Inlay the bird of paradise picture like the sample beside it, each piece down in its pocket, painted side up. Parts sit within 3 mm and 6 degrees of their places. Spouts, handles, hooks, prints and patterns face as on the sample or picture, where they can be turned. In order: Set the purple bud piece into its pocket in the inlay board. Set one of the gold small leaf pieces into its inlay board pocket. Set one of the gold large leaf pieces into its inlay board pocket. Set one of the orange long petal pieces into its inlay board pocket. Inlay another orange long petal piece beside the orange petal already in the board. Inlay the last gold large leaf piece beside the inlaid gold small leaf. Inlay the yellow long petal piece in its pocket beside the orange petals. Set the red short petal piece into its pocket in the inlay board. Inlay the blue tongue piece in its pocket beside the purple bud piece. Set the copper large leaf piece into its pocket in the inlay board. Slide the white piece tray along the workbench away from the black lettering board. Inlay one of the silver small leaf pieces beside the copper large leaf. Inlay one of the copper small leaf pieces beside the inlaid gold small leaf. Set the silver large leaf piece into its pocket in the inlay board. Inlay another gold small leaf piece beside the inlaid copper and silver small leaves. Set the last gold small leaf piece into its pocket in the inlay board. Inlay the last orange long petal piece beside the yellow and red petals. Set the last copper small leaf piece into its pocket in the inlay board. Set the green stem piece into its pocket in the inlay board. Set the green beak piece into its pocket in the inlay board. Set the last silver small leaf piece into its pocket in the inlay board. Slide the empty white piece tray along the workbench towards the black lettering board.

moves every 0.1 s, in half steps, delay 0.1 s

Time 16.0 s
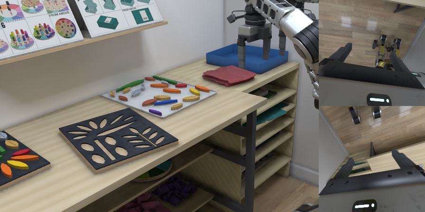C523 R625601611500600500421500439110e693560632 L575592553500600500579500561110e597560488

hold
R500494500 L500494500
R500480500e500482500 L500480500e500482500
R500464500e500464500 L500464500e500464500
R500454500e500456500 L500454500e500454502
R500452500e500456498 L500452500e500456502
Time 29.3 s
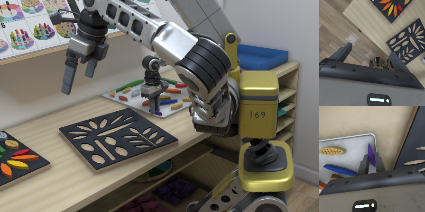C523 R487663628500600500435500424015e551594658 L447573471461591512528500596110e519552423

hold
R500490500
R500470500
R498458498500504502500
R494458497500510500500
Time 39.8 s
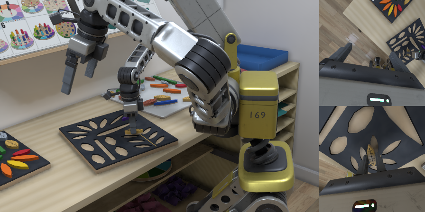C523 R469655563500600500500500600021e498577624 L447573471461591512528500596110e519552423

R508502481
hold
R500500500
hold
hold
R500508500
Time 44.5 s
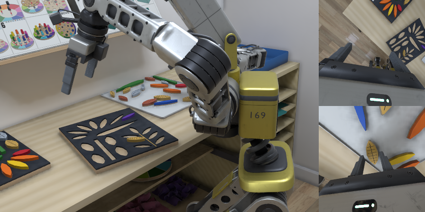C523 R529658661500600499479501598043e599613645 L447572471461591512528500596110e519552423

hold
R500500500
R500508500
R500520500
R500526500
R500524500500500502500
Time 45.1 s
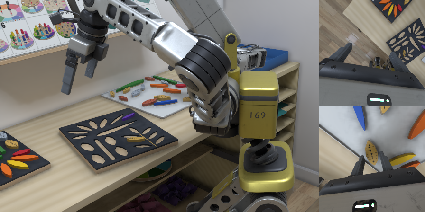C523 R529661661501600500479500598043e599613645 L447573471461591512528500596110e519552423

R500516500
hold
hold
R498500500500500500483
hold
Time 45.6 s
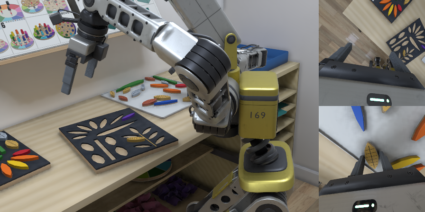C523 R529664661500600500479500598043e599613644 L447573471461591512528500596110e519552423

R500500500
hold
R500496500
R500478500
R498462496e494504503
R484458488500504500500e485502510
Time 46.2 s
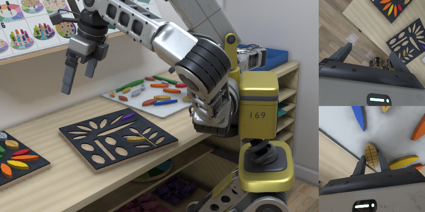C523 R529661661500600500479500598036e599613644 L447573471461591512528500596110e519552423

R467464478500508500500e468492522
R447472462500512498500e455486531
R432478448500516500500
R419488441500520500500
R414498435500522500500
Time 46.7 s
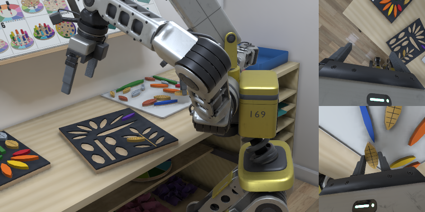C523 R516652651500600500490500599036e585608653 L447573471461591512528500596110e519551423

R414500431500522500500
R415500429498522500500
R415498429498524502500
R415500427500524502500
R417500427500522502500
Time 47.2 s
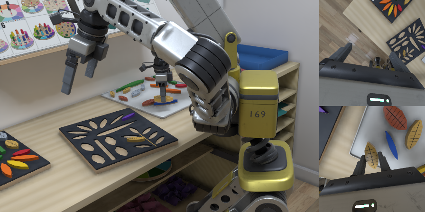C523 R493652632500600500511500599036e557598659 L447573471461591512528500596110e519551423

R419500427498524500500
R421498425498524500500e391472478
R421500423500524502500e392472468
R421498423500524502500e395480460
R424500420500524500500e400484453
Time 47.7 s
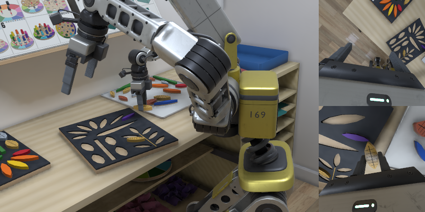C523 R471652612500600500533500594036e526591652 L447573471461591512528500596110e519552423

R426500420500524500500e407484446
R426500418500524502500
R428498416500524502500
R430498415500524502500
R432500415498524502500
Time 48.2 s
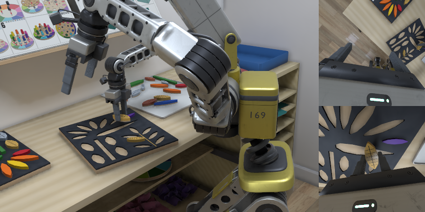C523 R451652589500600501554499584036e502589634 L447572471461591512528500596110e519552423

R434500413498524500500
R435502411500526500500
R438504413500526502500
R442508418500522502500
R451512427500520502500
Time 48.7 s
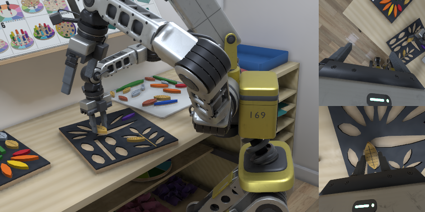C523 R433653565500600500572500569036e487591609 L447573471461591512528500596110e519552423

R463514444500516502500
R476514463500510500500
R488508483500506500500
hold
R500500500
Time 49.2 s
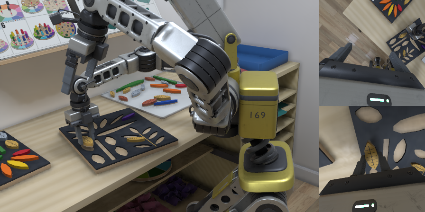C523 R426656554500600500579500561036e483594598 L447573471461591512528500596110e519552423

hold
R500502500
R500508502
R500516502
R498518502500500502500
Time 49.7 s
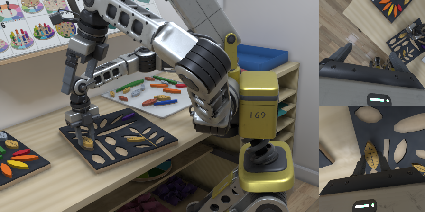C523 R426658554500600500579500561036e483595598 L447573471461591512528500596110e519552423

R498514500
R500512500
R500510500
R500506500
hold
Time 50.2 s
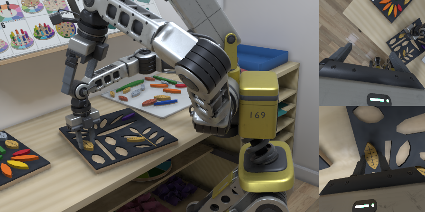C523 R426660554499600500579500561036e483596598 L447573471461591512528500596110e519552423

hold
R500502500500500500510
R500502500500500500508
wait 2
R500490500
R500472500
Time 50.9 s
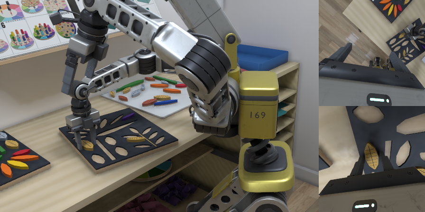C523 R426659554499600500579500561044e483596598 L447573471461591512528500596110e519552423

R507462509
R519462522
R535470538500500500497
R549478555
R560486570500498498500
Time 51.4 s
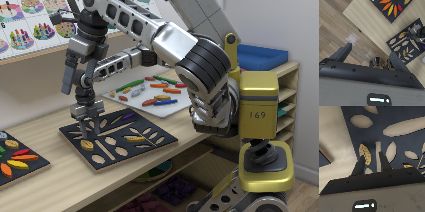C523 R435651564499600501579501561041e487590610 L447573471461591512528500596110e519552423

R567492577e549480593
R572498580e557484592
R572502582e562490587
R572502582
R572500582
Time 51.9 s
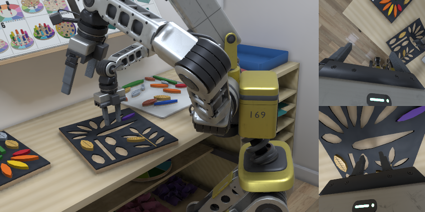C523 R454651586499600500579500562041e503586634 L447573471461591512528500596110e519552423

R570500583
R570500583500498500500
R572502582
R572500582
R570500581
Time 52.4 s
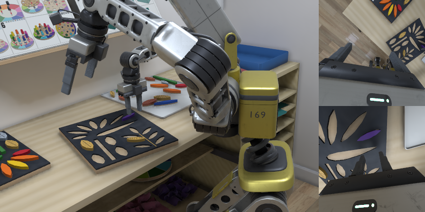C523 R471650606499600500578501562041e527589652 L447573471461591512528500596110e519552423

R570500581
R572500582502498498500
R572500582
R570500581
R570500581
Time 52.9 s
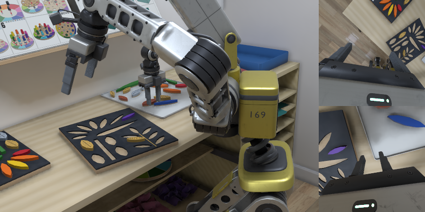C523 R492650631499600500578500563041e556597659 L447573471461591512528500596110e519552423

R572500582
R572500582
R570502581e586538478
R570502581500498498500e574540475
R570500581e565536474
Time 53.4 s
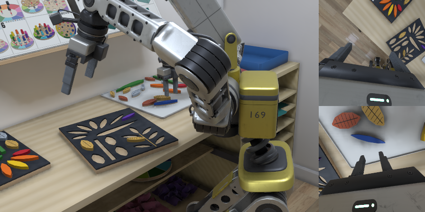C523 R512651653500600500577500564041e581608654 L447572471461591512528500596110e519552423

R570500583e555530473
R572500582e553520472
R570500581e549496474
R572504580e544486477
R570506581
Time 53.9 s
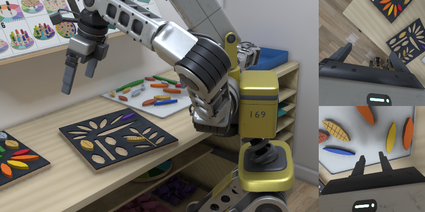C523 R529651673500600500577500564041e595611647 L447573471461591512528500596110e519552423

R565510579500498500500
R561518572
R551524559e509506493
R537528542
R521524524
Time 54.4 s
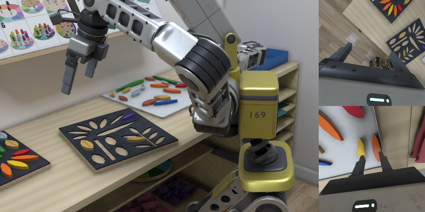C523 R544656690500600499576501565041e599611645 L447573471461591512528500596110e519552423

R509512509
R500502502502500500500
hold
hold
R498514500
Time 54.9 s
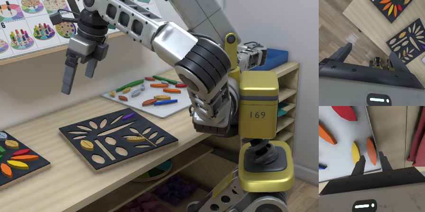C523 R545658692500600500576500565041e599611645 L447573471461591512528500596110e519552423

R498526500
R498526500
R500518500
R500510500
hold
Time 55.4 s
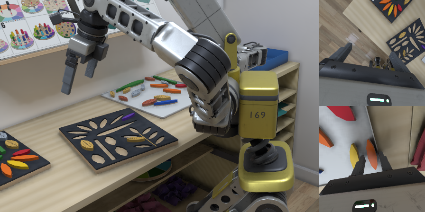C523 R545663692500600500576500565041e599611644 L447573471461591512528500596110e519552423

hold
R500500500500500500475
hold
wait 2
R500498500
R500484500
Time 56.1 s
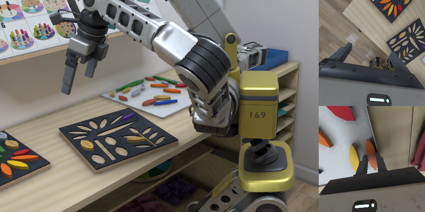C523 R545663692500600500576500565025e599611644 L447573471461591512528500596110e519552423

R498470498
R488466487500502500500
R475470473500506500500e493504505
R457478455500510500500e493504505
R443484440500512500500e485502510
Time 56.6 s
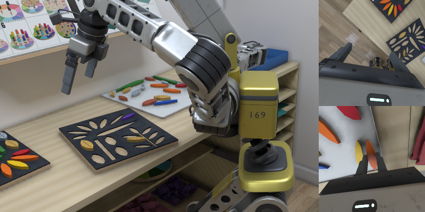C523 R541656688500600500578500562025e598611645 L447573471461591512528500596110e519552423

R436492431500514500500
R429498428498514500500
R425500426498514500500
R423500426500516500500
R423500426500516500500
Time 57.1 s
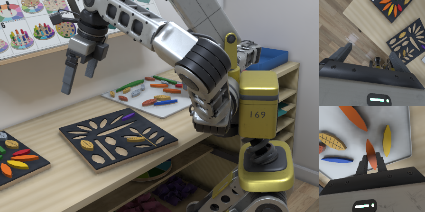C523 R522654668500600500586499551025e590608651 L447573471461591512528500596110e519551423

R422500431498516502500
R422500431498516502500
R422500431500516500500
R420500433500516500500
R418500435498516500500
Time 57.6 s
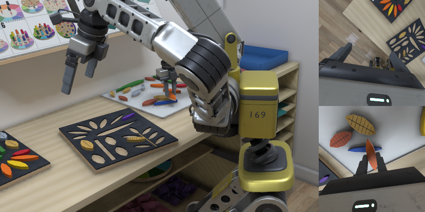C523 R501654649500600501592499538025e570602658 L447573471461591512528500596110e519551423

R416498437498516500500
R416498437500516502500e401474501
R416500437500516502500
R414498439500516502500
R414500439500514500500
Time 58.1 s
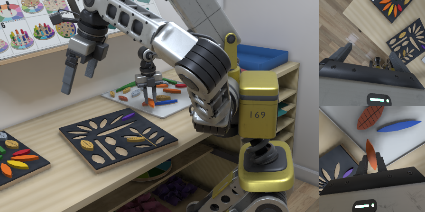C523 R476654630500600500597500522025e542596658 L447572471461591512528500596110e519552423

R413500442500514500500
R413500444500516502500
R411500444500516502500e411486458
R411500446498514500500
R411500448500514500500
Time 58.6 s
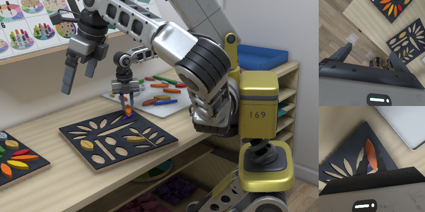C523 R454654616500600500600500510025e516593647 L447573471461591512528500596110e519552423

R418502451500514502500
R427502458500512502500
R444504470500508502500
R463504480500506502500
R481502490
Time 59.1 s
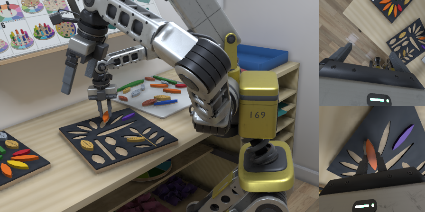C523 R435655604500600500600500498025e500594633 L447573471461591512528500596110e519552423

hold
hold
hold
R500508502
R500516502500502500500
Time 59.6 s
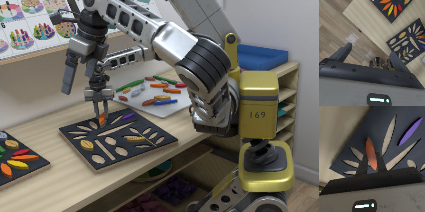C523 R434656604500600500600500498025e500595633 L447573471461591512528500596110e519552423

R500518502
R500514502
R500512500
R500510500
R500506500
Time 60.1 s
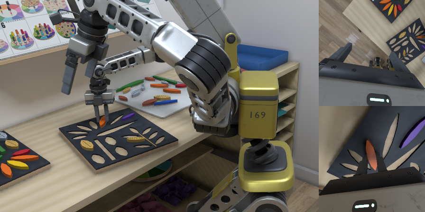C523 R434660604500600500600500497025e500596633 L447573471461591512528500596110e519552423

hold
hold
R500502500500500500510
R500502500500500500508
hold
hold
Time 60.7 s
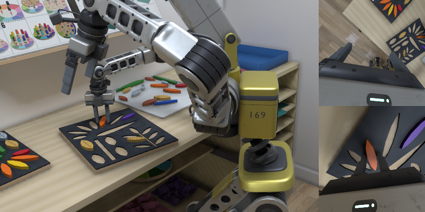C523 R434660604500600500600500497033e500596633 L447573471461591512528500596110e519552423

R500494500
R500480500
R507472507500496500500
R516474520500492500500
R530480537500486500508
R544484553500480500500
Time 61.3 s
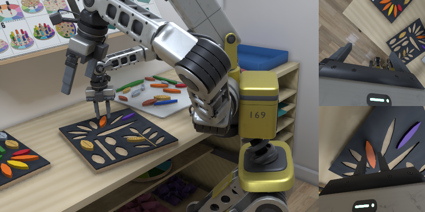C523 R436655607500600500600500501033e504594637 L447573471461591512528500596110e519552423

R556490566500476500500
R561496574500474498500
R563500575500472498500
R565500575500470500500
R565500577500470500500e575500538
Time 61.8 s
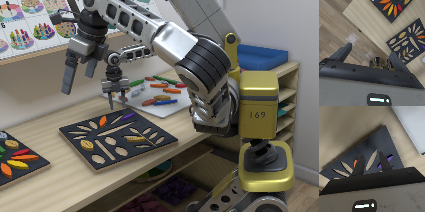C523 R452653626500600500597500525041e523595651 L447573471461591512528500596110e519552423

R563500577502472500500
R563500575500472500500
R565500577500472498500
R563500577500472498500
R563500577502470500500
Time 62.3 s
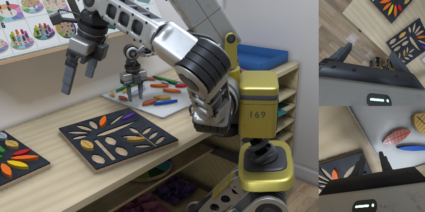C523 R470653647500600500586500550041e543597658 L447573471461591512528500596110e519552423

R563500577502470500500
R565500575500472500500
R565500577500472500500
R563500577500470500500
R563502575500470498500
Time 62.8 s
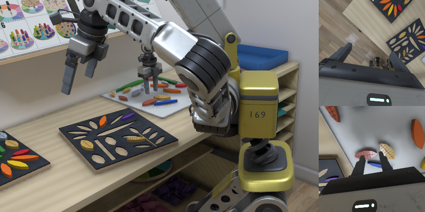C523 R487653668499600500569500572041e560600659 L447573471461591512528500596110e519552423

R565506577500470498500
R561510574502472500500
R556514566502474500500
R544516553500480500500
R533520540500486500500
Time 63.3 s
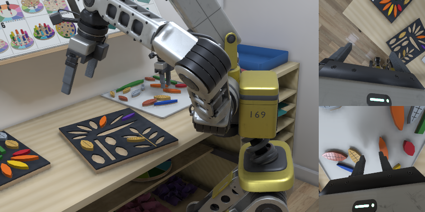C523 R503655687500600500549500587041e570602658 L447573471461591512528500596110e519551423

R519518524500490500500
R507510509
hold
hold
R500512500
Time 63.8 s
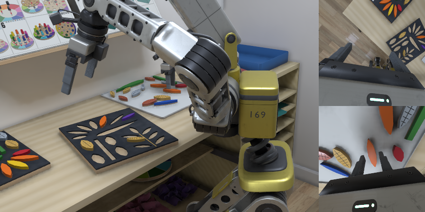C523 R507658692500600500544500590041e570603658 L447573471461591512528500596110e519551423

R500526500
R498526500
R498520500
hold
hold
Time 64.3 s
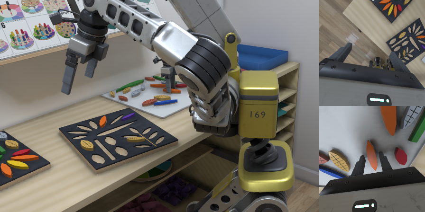C523 R507664692500600500544500590041e570603658 L447573471461591512528500596110e519551423

hold
R500500500502500500475
hold
hold
hold
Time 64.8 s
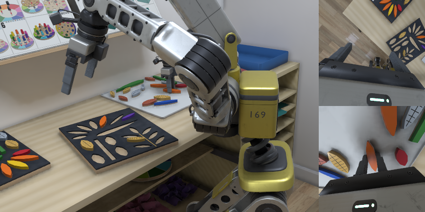C523 R507664692500600501544500590025e570603658 L447573471461591512528500596110e519551423

R500492500
R500476500
R493466493500502500500
R482468480500504500500
R463474462500508500500
R447480446500512500500
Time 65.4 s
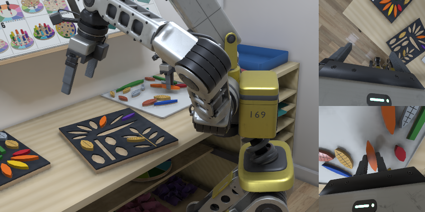C523 R503656688500600501547500588025e569602658 L447573471461591512528500596110e519551423

R438488433498514500500
R431494425498516500500
R427498422500518500500e446484504 Le502500500
R427500422500518500500
R427498424500518500500
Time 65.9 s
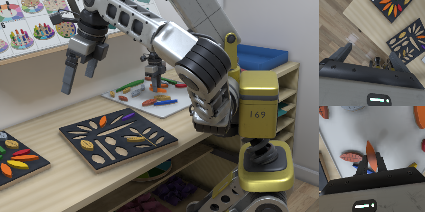C523 R484654668500600501560499580025e556599659 L447573471461591512528500596110e519551423

R429502422498516500500
R425502422498516500500
R427500422500518500500
R427500422500518500500
R427500422500518502500e421486475
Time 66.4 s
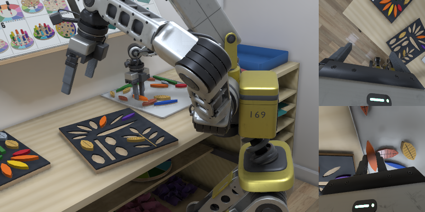C523 R466655648501600500571499571025e535597656 L447573471461591512528500596110e519551423

R427500422500518502500
R427498422500518500500
R427500422500516500500
R427500422500516502500
R427500424500518502500
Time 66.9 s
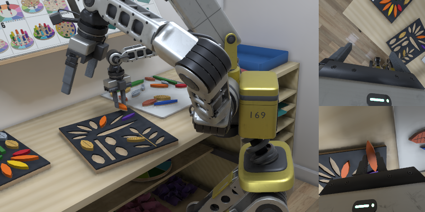C523 R444655625500600500582499557025e513595645 L447573471461591512528500596110e519552423

R427502424498518500500
R431502425498516500500
R436502431500514502500
R447504444500512502500
R463504460500510500500
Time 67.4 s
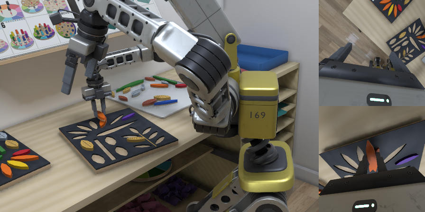C523 R427655607500600500589500545025e495596627 L447573471461591512528500596110e519552423

R479502478
R491500491
hold
hold
hold
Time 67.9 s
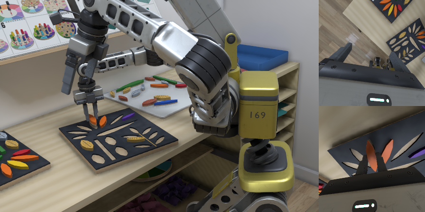C523 R423656602500600500591500542025e492596623 L447573471461591512528500596110e519552423

R500510502502500502500
R502518502
R502518500
R500514500
R498512500
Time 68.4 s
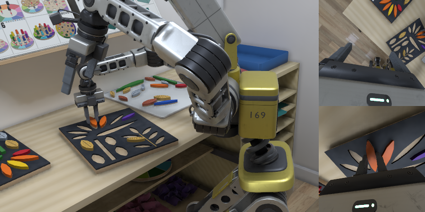C523 R423659603500600501591500542025e492598623 L447573471461591512528500596110e519552423

R500510500
R500506500
hold
hold
R500504500500500500510
R500504500500500500505
